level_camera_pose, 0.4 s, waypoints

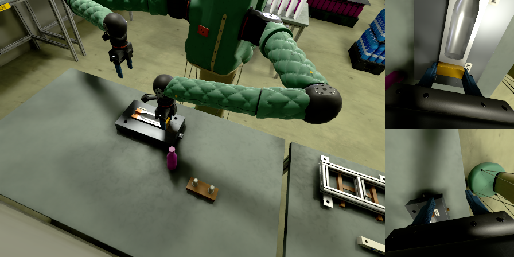R -267 594 783, 0 100 -1, 35 0 94, 71. L -55 692 561, 2 100 -1, 35 0 94, 54. Base. Camera 763, 7 79 61, 100 -9 0
R433648446500600499535500594071 L486673390502600499535500594054 B500500500

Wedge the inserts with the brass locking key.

L486675390502600499535500594044
